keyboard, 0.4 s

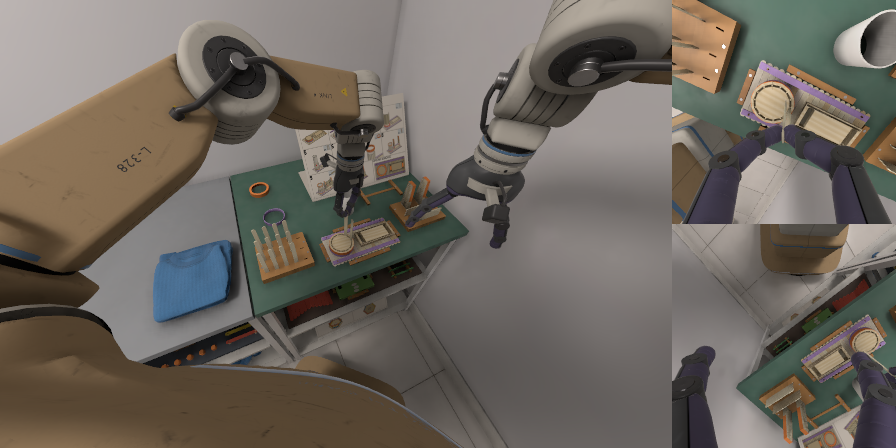R 210 321 250, 0 100 0, -95 0 32, 126, tips 0 -74 146, 0 74 147. L 28 444 415, -2 100 -2, 63 3 78, 0, tips 0 6 145, 0 -7 146. Base. Head 19 50. Camera 588, 0 77 64, 100 0 0

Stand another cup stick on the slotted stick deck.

L> d6 f4 w2 e1
